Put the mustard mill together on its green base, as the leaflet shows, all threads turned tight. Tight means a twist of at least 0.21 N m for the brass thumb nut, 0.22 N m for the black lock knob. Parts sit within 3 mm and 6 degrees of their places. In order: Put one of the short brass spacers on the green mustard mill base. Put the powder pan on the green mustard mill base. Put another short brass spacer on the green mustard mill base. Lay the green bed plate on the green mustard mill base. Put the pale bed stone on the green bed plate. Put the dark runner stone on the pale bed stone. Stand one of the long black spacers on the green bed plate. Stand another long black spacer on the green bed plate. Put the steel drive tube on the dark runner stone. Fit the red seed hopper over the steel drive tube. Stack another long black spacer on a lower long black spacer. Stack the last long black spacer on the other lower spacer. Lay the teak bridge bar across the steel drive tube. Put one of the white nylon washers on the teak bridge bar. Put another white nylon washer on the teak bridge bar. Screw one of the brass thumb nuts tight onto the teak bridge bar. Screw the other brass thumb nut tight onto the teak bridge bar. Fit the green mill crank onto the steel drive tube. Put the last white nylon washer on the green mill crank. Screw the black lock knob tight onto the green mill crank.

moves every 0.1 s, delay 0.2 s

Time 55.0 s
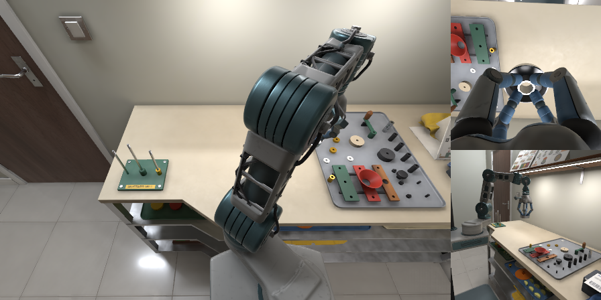C551 R566620365500600501426499568026t500478657i523500656m500523656r478500656e521547305 E497552

R498499498500499500500
Ri487499494r512499495
R500500500
hold
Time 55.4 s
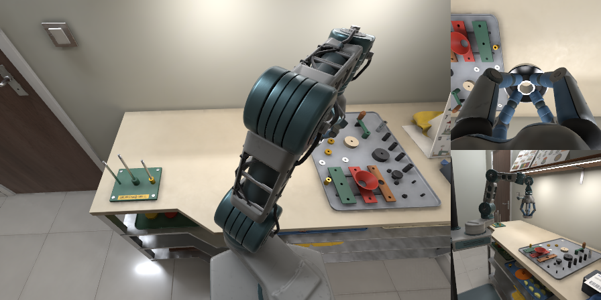C551 R565619365500600501426499567026t500478657i523500656m500523656r478500656e521547308 E497552

Ri487499494r512499494
Ri487499494r512499494
Ri487499494r512499494
Ri487499494r512499495
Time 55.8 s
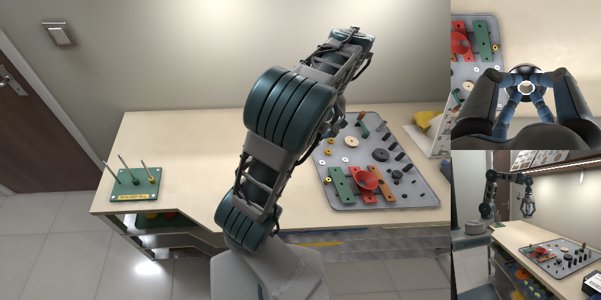C551 R565620365500600501426499567026t500478657i523500656m500523656r478500657e521547308 E497552

Ri487499494r512499495
Ri487499494r512499495
R498498500i487499494r512499494 B500500500
R492492499i487499494r512499494
R483489498i487499494r512499494
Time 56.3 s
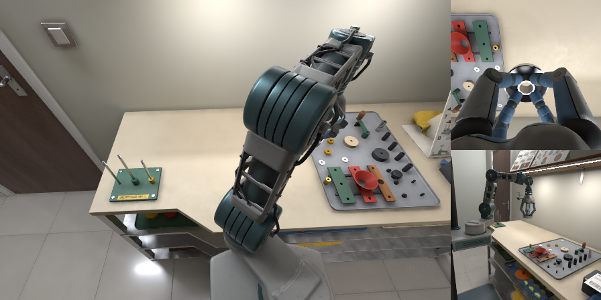C551 R565620365500600501426499567026t500478657i523500656m500523656r478500657e521547308 E497552

R470492498i487499494r512499495
R459496497i487499494r512499495
R451499496i487499494r512499495
R448499495i487499494r512498494
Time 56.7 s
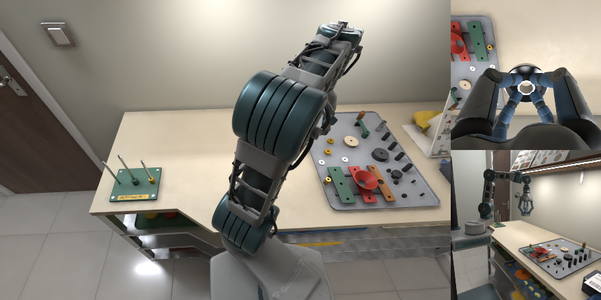C551 R556616364500600502426499567026t500478657i523500656m500523656r478500657e517547304 E497552

R447499496i487498494r512498494
R447500496i487498494r512498494
R447500496i487498494r512498495
R447500496i487498494r512498495
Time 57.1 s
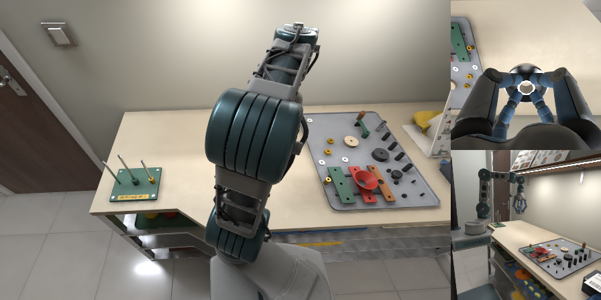C551 R533616363500600502426499567026t500478657i523500656m500523656r478500657e509546295 E497552

R447500496i487498494r512498495
R447500496500499501500i487498494r512498494
R447499496i487498494r512498494
R447499496i487498494m499487494r512498494
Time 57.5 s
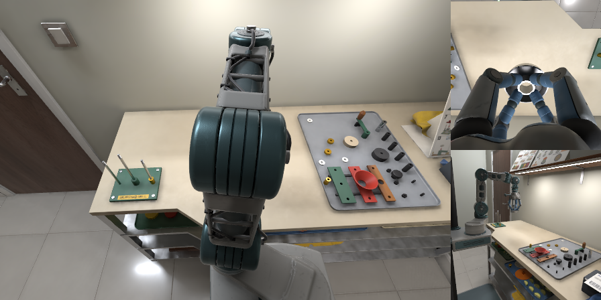C551 R510616361501600501426499567026t500478657i523500656m500523656r478500657e504546288 E497552

R447500496i487498494m499487494r512498495
R447500496i487498494m499487494r512498495e486502501
R447500496i487498494m499487494r512498495
R447500495i487498494m499487494r512498494
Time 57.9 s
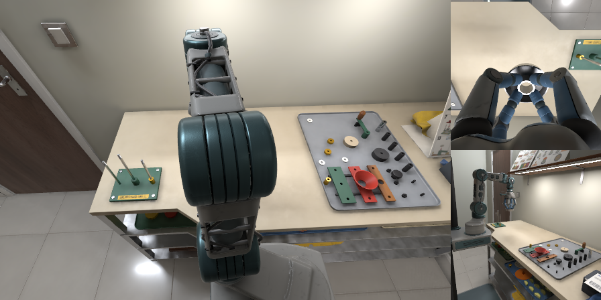C551 R487616359500600501425499567026t500478657i523500656m500523656r478500657e500546287 E497552

R448500496i487498494m499487494r512498494
R447499496i487498494m499487494r512498494
R447499496i487498494m499487494r512498495
R447500496i487498494m499487494r512498495
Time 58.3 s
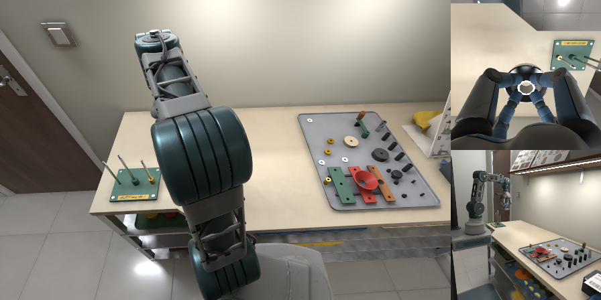C551 R464616357500600501426500567026t500478657i523500656m500523656r478500657e493548289 E497552

R448500497i487498494m499487494r512498495
R447500497i487498494m499487494r512498494
R447500497i487498494m499487494r512498494e470516513
R453500497i487498494m499487494r512498494
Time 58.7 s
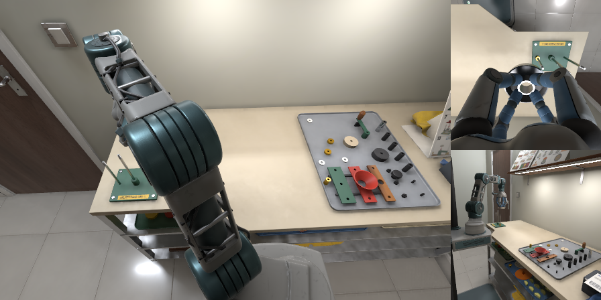C551 R441616355500600501425500567026t500478657i523500656m500523656r478500657e484551294 E497552

R465500497i487498494m499487494r512498495
R477499500i487498494m499487494r512498495
R481498501i487498494m499487494r512498495e492505514
R481499500i487498494m499487494r512498494e496503519
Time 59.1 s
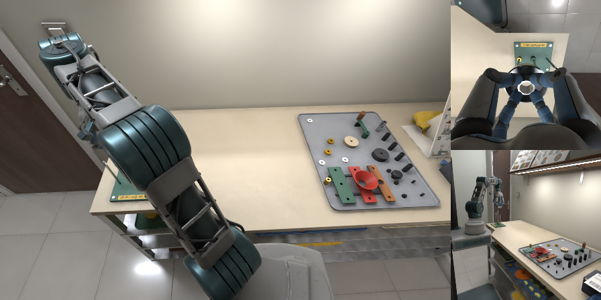C551 R423617353500600501425499567026t500478657i523500656m500523656r478500657e472557300 E497552

R483503500500499500500i487498494m499487494r512498494e494505515
R485506500i487498494m499487494r512498494e489508506
R489504498i487498494m499487494r512498495e491507501
R495501499i487498494m499487494r512498495
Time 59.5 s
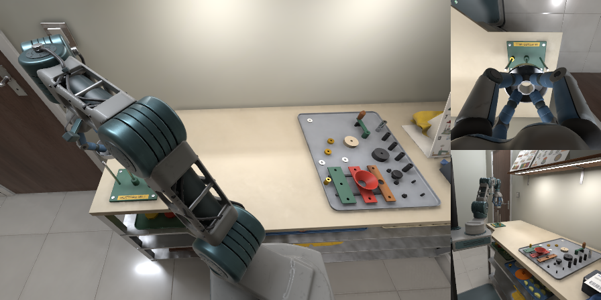C551 R415618352500600501425499566026t500478657i523500656m500523656r478500657e469559305 E497552

Ri487498494m499487494r512498495
Ri487498494m499487494r512498494
Ri487498494m499487494r512498494
Ri487498494m499487494r512498494
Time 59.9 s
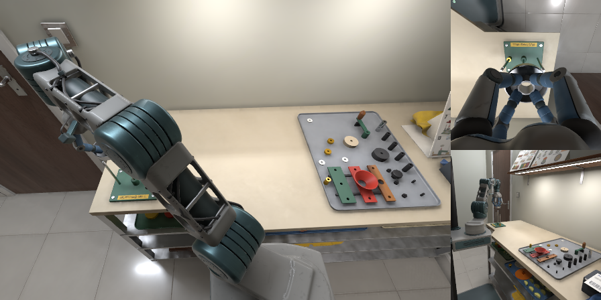C551 R413618352500600501425499566026t500478657i523500656m500523656r478500657e467561306 E497552

R501502501i487498494m499487494r512498495
R503507502i487498494m499487494r512498495e497502491
R505511502i487498494m499487494r512498495
R506512501i487498494m499487494r512498494
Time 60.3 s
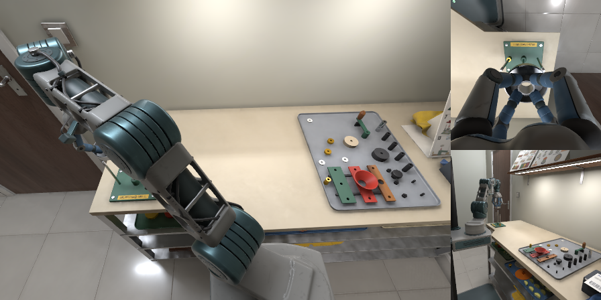C551 R413619353500600501425499566026t500478657i523500656m500523656r478500657e467561306 E497552

R506511503500501501500i487498494m499487494r512498494
R504506502i487498494m499487494r512498494
Ri487498494m499487494r512498495
Ri487498494m499487494r512498495
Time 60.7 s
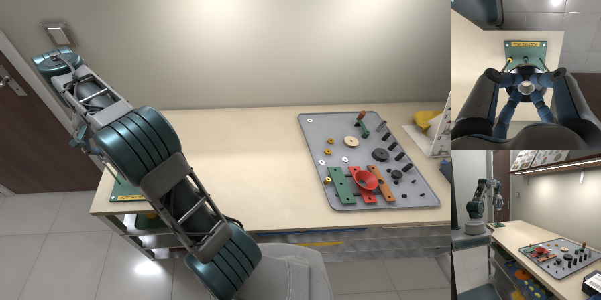C551 R415624353500600501425499567026t500478657i523500656m500523656r478500657e468561303 E497552

Ri487498494m499487494r512498495
R500503500i487498494m499487494r512498494
R500513500i487498494m499487494r512498494
R500524500i487498494m499487494r512498494
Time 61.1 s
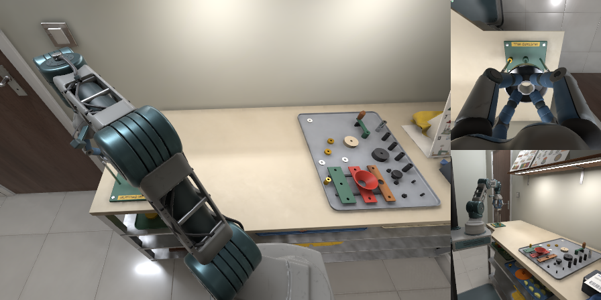C551 R415624353499600501425499567026t500478657i523500656m500523656r478500657e468561303 E497552

R501531500i487498494m499487494r512498495
R501534500i487498494m499487494r512498495
R501536500i487498494m499487494r512498495
R500536501i487498494m499487494r512498494
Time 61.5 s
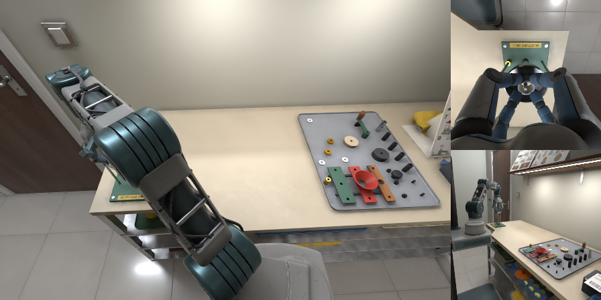C551 R415635353500600501425499567026t500478657i523500656m500523656r478500657e468562303 E497552

R500534500i487498494m499487494r512498494
R500530500i487498494m499487494r512498494
R500522500501500500500i487498494m499487494r512498495
R501514500t500504498i491498496m499492496r508498497
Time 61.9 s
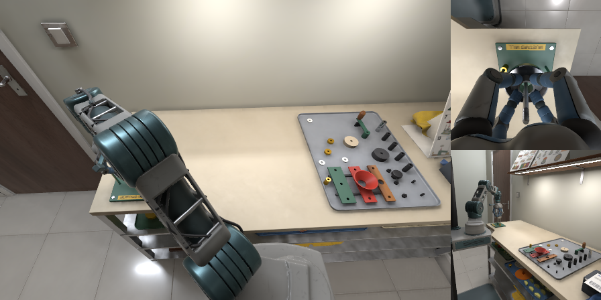C551 R415651354500600501425499567026t500478657i523500656m500523656r478500657e466564305 E497552

Rt500501499i498500499m500498499r502500499
R501501500t500499500i502500500m500502500r499500500
Rt500497500i503500500m500503500r497500500
hold
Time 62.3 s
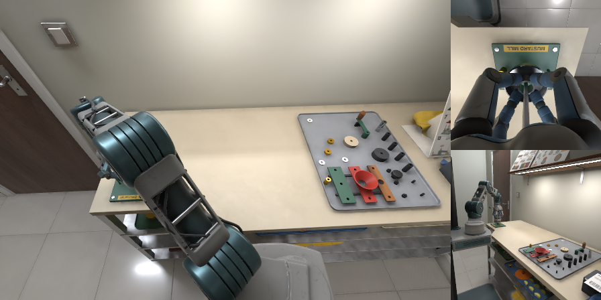C551 R415656354500600502425499567028t500477657i524500656m500524656r477500657e464566306 E497552

hold
Rt500498500r497500500
Rt500498501i501500501m500501501
Rt500498501i502500501m500502501
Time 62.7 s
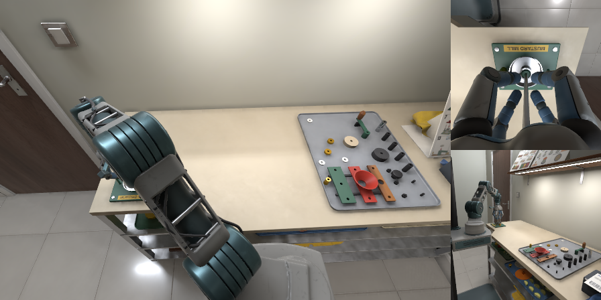C551 R415656354500600502425499567033t500474657i526500656m500526656r475500657e464566305 E497552

hold
Rr499500500
R500496500
R500486500
R500474500
R500461500
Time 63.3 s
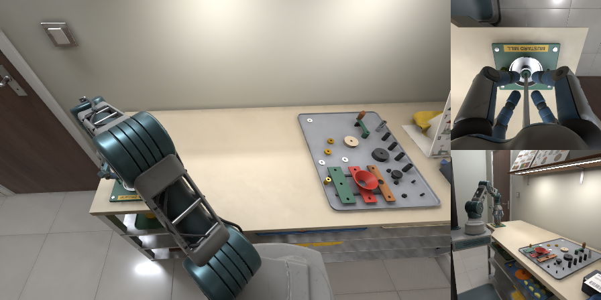C551 R415656354500600502425499567037t500472658i528500657m500528657r472500657e465566305 E497552

R500454500e505494494
R501455500
R502463499t500505500i496500500m500496500r504500500
R508476500
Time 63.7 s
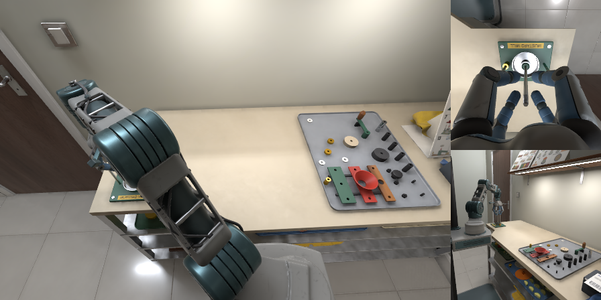C551 R415640354499600502425498567037t500472658i528500657m500528657r472500657e467562303 E497552

R518488501t500505500i496500500m500496500
R531496500t500501500i499500500m500499500r500500501
R543500500t500504498i495500498m500495498r505500498
R551501500t500501500i499500500m500499500r501500500
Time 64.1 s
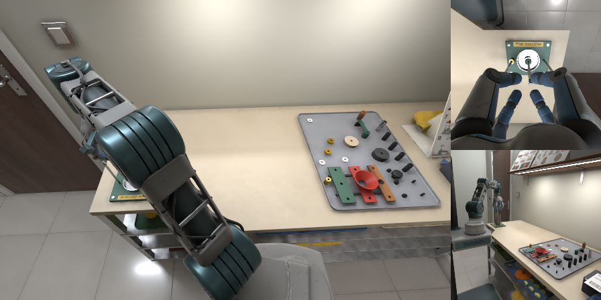C551 R419629354500600502425498567028t500477658i525500657m500524657r475500657e471559301 E497552

R555501500t500504499i494500498m500495498r506500498
R556501500499500499500t500507497i490500496m500490496r510500496
R556501500t500498500i500500501m500500501r500500501e522490485
R556502501
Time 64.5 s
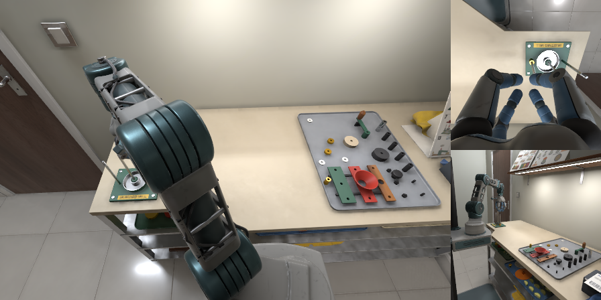C551 R440629354499600502425498567023t500480657i522500656m500522656r478500656e483552295 E497552

R555502500t500495502
R556502501i503500501
R556503501
R555504500
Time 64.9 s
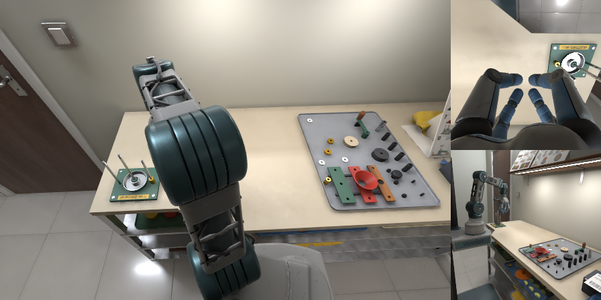C551 R464630354499600502425498566023t500478657i521500657m500521657r479500657e493548289 E497552

R555505500
R556506501
R556506501
R555507500
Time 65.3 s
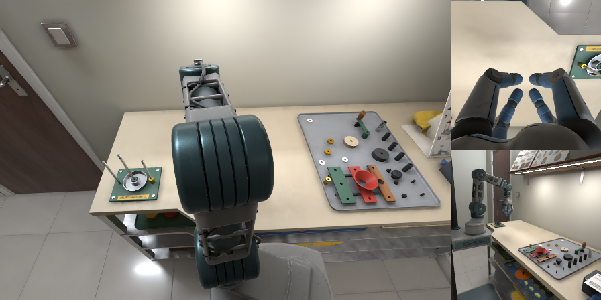C551 R488632354499600502425498566024t500478657i522500657m500521657r478500657e499546285 E497552

R555508500
R555509501499500499500
R555510501
R554512500
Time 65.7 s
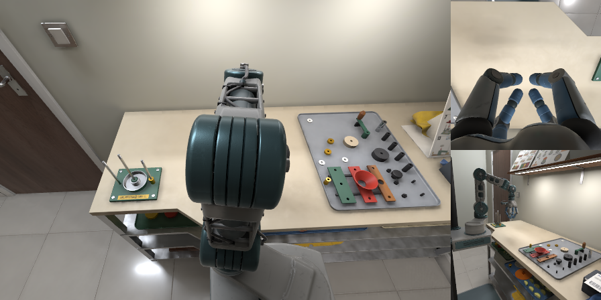C551 R512635354499600502425498566024t500478657i522500657m500521657r478500657e503546286 E497552

R554512500
R554513500
R553513500
R553514500
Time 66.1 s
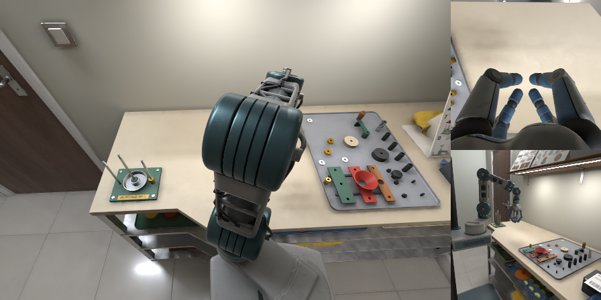C551 R535640355499600501425499566024t500478657i522500657m500521657r478500657e509546294 E497552

R554514500e525505526
R554515500
R552515500
R554515501500501499500
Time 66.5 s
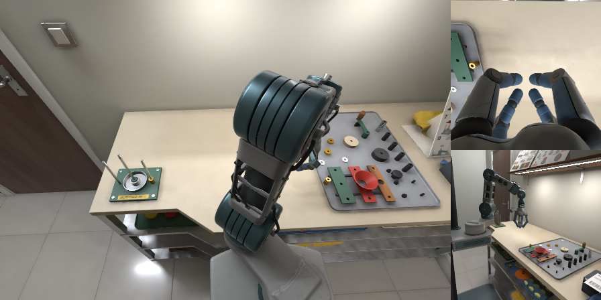C551 R558646355499600500425499566024t500478657i522500657m500521657r478500657e519547305 E497552

R553515500
R550514500
R544513500
R532515500
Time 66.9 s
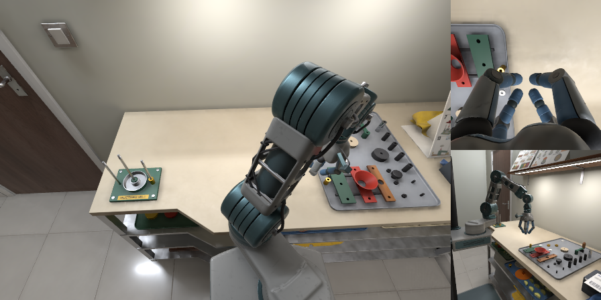C551 R581653355499600500426500567024t500478657i522500657m500521657r478500657e535550315 E497552

R519514500
R508507500
R502502500
hold
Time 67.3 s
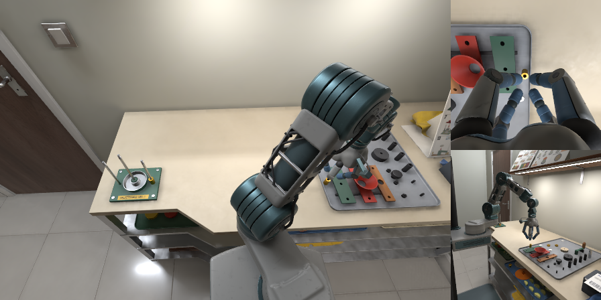C551 R596659355500600500426500567024t500478657i522500657m500521657r478500657e547554320 E497552

hold
R499509501t500499500i501500500m500502500r498500500
R498518502
R498524502t500499500
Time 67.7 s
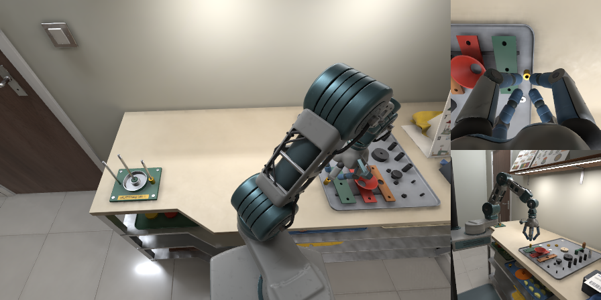C551 R597660355500600500426500567024t500478657i522500657m500521657r478500657e548554320 E497552

R499524501i501500500
R500520500
R500514500
R500507500
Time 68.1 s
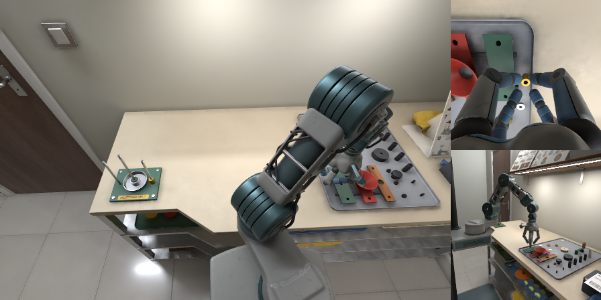C551 R596669356500600500426500567027t500477657i523500657m500523657r477500657e551557323 E497552

hold
hold
Rt500504500i495500500m500496500r505500500
hold
Rt500504500i495500500m500496500r505500500
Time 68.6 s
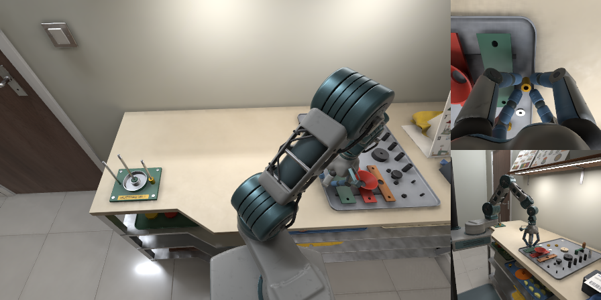C551 R596673356500600500426500567027t500477657i523500657m500523657r476500657e553558325 E497552

Rt500505500i495500500m500496500r505500500
Rt500501499i498500499m500499499r502500499
Rt500504498i492500497m500493497r507500497
Rt500507496i488500493m500488494r512500493
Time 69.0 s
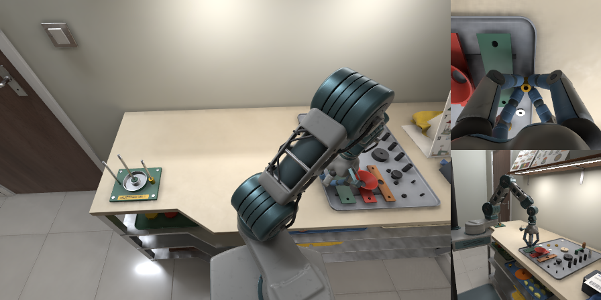C551 R596673356500600500426500567018t500482657i518500657m500519657r482500657e553558325 E497552

Rt500508496i487500493m500488494r513500493
Rt500507497r512500494
Ri488500494
hold
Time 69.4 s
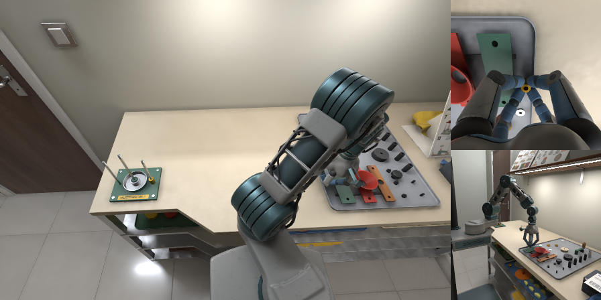C551 R596673356500600500426500567013t500484656i516500656m500516656r484500656e553558325 E497552

hold
R500489500
R498477500
R490467500
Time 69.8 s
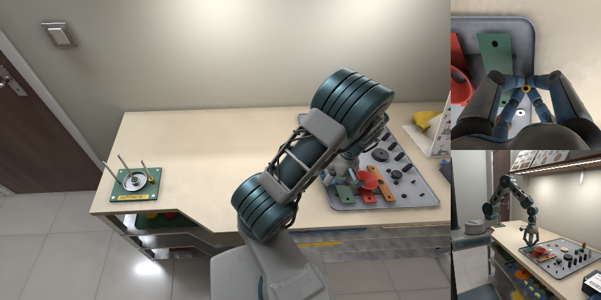C551 R596673356500600500426500567013t500484656i516500656m500516656r484500656e553558325 E497552

R480463500i487500494m500489495r512500494
R468463499
R459468499t500508496i485500492m500487493r514500493
R453474500t500510495i483500491m500485492r516500492
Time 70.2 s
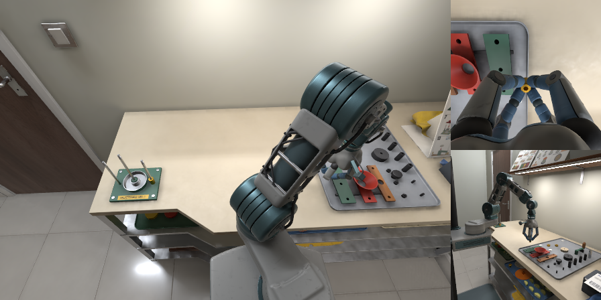C551 R592660356500600501426500567013t500484656i516500657m500516656r484500656e544553320 E497552

R450478500i483500490m500484491r517500491
R449482499
R448484499
R448485500
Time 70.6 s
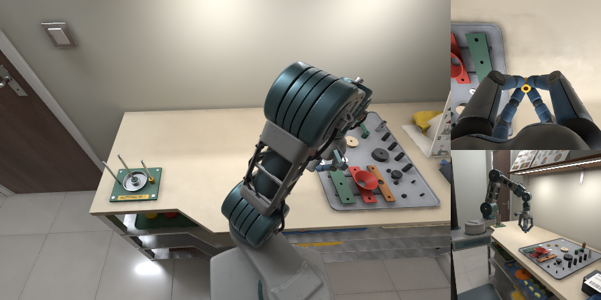C551 R573648355501600501426500567013t500484656i516500657m500516656r484500656e527548310 E497552

R448485500
R448485500
R448485500
R448486499
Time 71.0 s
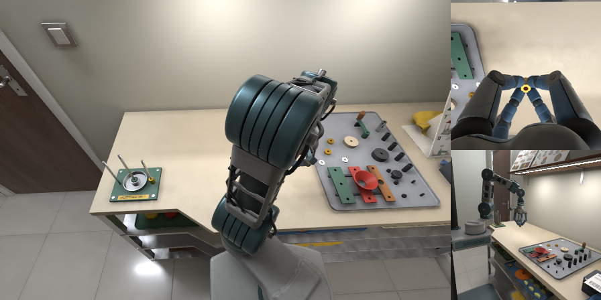C551 R550641355501600501426500567013t500484656i516500656m500516656r484500656e514546300 E497552

R448486499
R447486500
R447487500
R447489500e490501490
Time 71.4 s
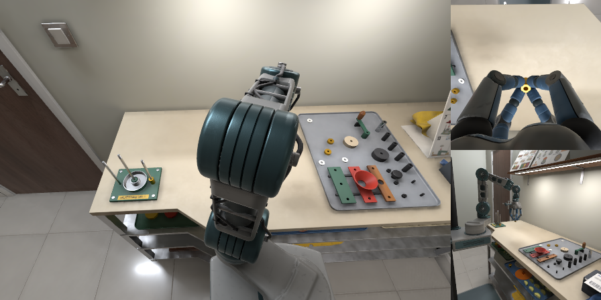C551 R528635354501600500426500567013t500484656i516500656m500516656r484500656e506546289 E497552

R448490500e490501494
R447490499
R447490500
R447491500
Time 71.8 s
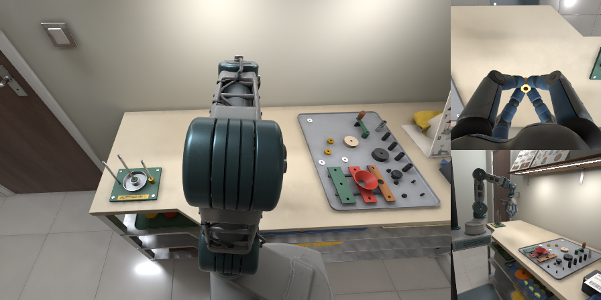C551 R505630354501600500426500567013t500484656i516500656m500516656r484500656e502546285 E497552

R447492500
R447494500
R447494500
R446495500
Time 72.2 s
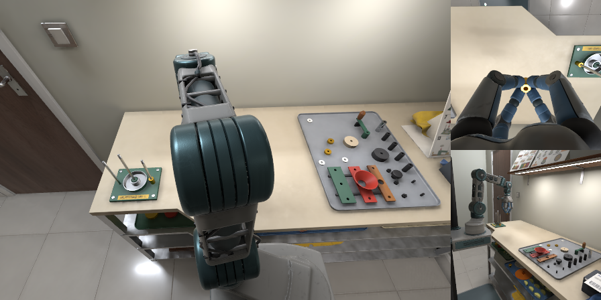C551 R481626354501600500426501567013t500484656i516500656m500516656r484500656e498546285 E497552

R446495500i483499490r517499491
R447496500i483499490r517499491
R447497500i483499490r517499491e476510514
R446497500i483499490r517499491e473513515
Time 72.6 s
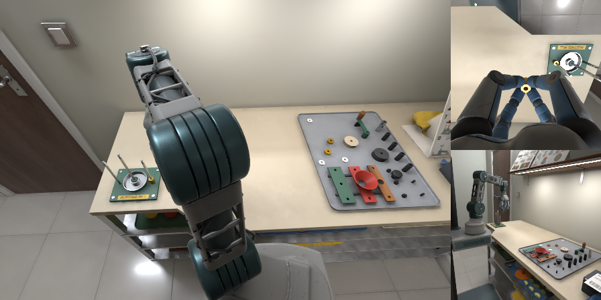C551 R458623354501600500426501567013t500484656i516500656m500516656r484500656e491548291 E497552

R446497499i483499491r517499491e473514516
R447497500i483499490r517499490e472516517
R447498501i483499490r517499490e470519519
R447501501i483498490r517498491e468523520
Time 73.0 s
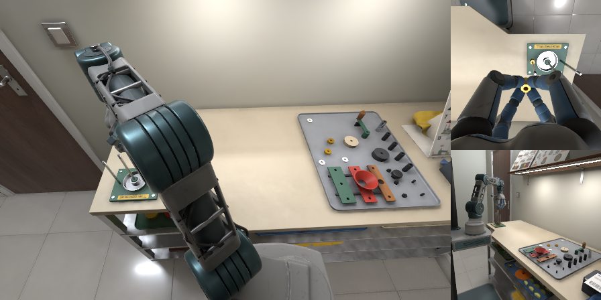C551 R434622353501600500426501567013t500484656i516500656m500516656r484500656e480553297 E497552

R448506501i483498490r517498491e467528519
R455513501i483498490r516498491e468531515
R464519502i483498490r517498491e475528513
R477522502i483498491r517498491e487517511
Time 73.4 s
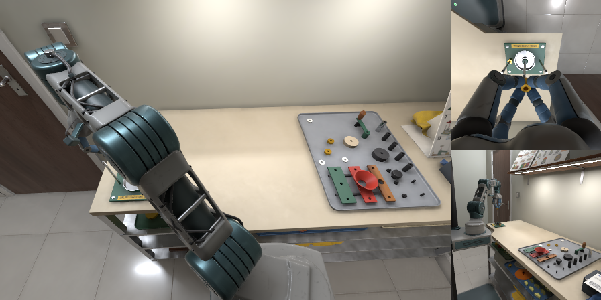C551 R411622352501600500426501567013t500484656i516500656m500516656r484500656e465563305 E497552

R488521503i483498491r517498491e496508508
R495512503i483498491r517498491
R499504501i483498490r517498491
R501500501t500508496i485498492m500487493r514498493
